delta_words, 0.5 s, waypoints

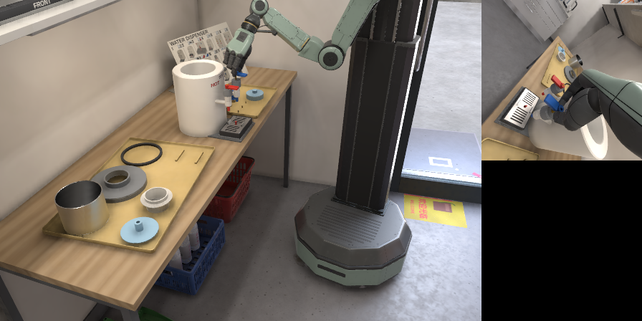R -41 634 1614, -25 96 11, -46 -2 -89, 4, tips 21 39 147, 21 72 148, 8 53 90, -13 48 80. Base. Camera 1683, -2 55 83, 100 4 0

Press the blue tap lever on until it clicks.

R up 2 tipaway 0 open 2t499498501i499501501m500500500r500500500 B500500500
